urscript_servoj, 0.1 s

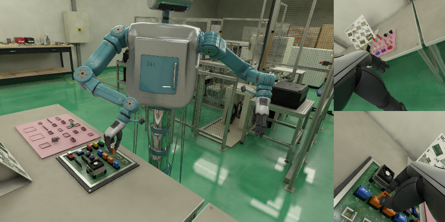R joints 48 25 -97 100 10 -95 121, 391 -135 80, 6 -3 -100, 83 -56 6, 0, tips 15 36 124, 16 58 125, 7 45 62. L joints -50 42 49 124 64 -59 -6, 256 491 229, 0 0 -100, -100 0 0, 96, tips 15 12 123, 21 -106 124, 4 -106 125. Torso joints 504. Base. Camera 1145 243 622, -91 -16 -38, -20 98 6
servoj([0.8461, 0.4387, -1.6912, 1.7428, 0.1806, -1.6557, 2.1092]) # right
rq_move(254) # right
set_thumb([0.015, 0.036, 0.124]) # right
set_index([0.016, 0.058, 0.125]) # right
set_middle([0.007, 0.045, 0.062]) # right
servoj([-0.8696, 0.7316, 0.8514, 2.1705, 1.1086, -1.0289, -0.1004]) # left
rq_move(0) # left
set_thumb([0.015, 0.012, 0.123]) # left
set_index([0.021, -0.106, 0.124]) # left
set_middle([0.004, -0.106, 0.125]) # left
set_torso([0.504])
set_base([0.000, 0.000, 0.0000])

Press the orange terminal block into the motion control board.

servoj([0.8084, 0.3236, -1.7118, 1.6532, 0.1541, -1.6690, 2.1320]) # right
rq_move(255) # right
set_thumb([0.016, 0.049, 0.120]) # right
set_index([0.018, 0.045, 0.121]) # right
servoj([-0.8696, 0.7305, 0.8511, 2.1717, 1.1082, -1.0287, -0.1000]) # left
